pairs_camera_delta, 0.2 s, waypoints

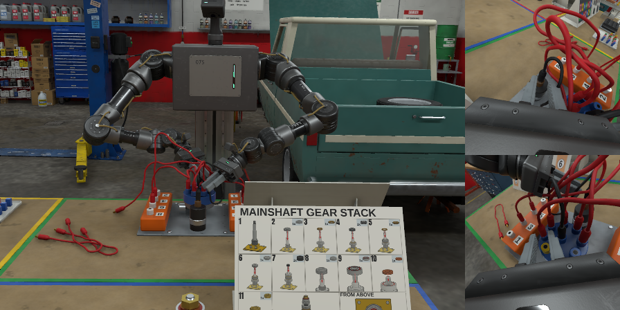R -107 72 1807, 61 66 -44, -69 18 -70, 22. L -86 108 1654, -74 60 -30, -53 -24 81, 22. Base. Camera 697, 2 -96 -26

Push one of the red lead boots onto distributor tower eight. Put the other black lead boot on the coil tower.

R: position x=-25 y=-22 z=+14 rotation rx=-0.3 ry=-2.5 rz=-0.7 grip=+12 | L: position x=+31 y=-22 z=+11 rotation rx=+3.3 ry=-1.3 rz=+1.1 grip=+12 | base forward=+0 left=+0 turn_left=+0.0
